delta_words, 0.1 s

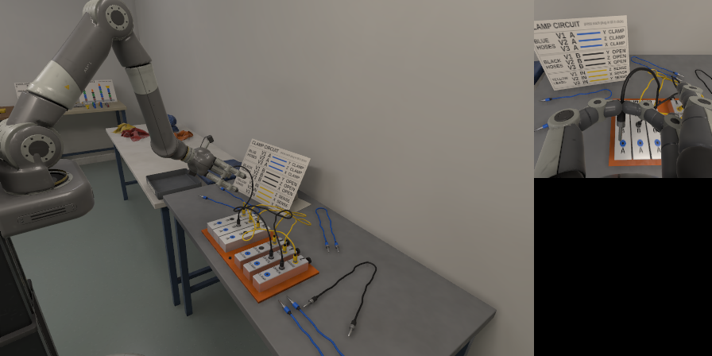R -148 484 1125, 71 55 45, 52 3 -86, 0, tips 0 -14 158, 30 97 176, 0 8 161, -30 95 176. Base. Camera 1619, 1 41 91, 100 -3 0

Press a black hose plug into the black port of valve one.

R left 1 down 24 tipaway 3 cw 1 tipright 7t500515490i500500500m500474481r500500500
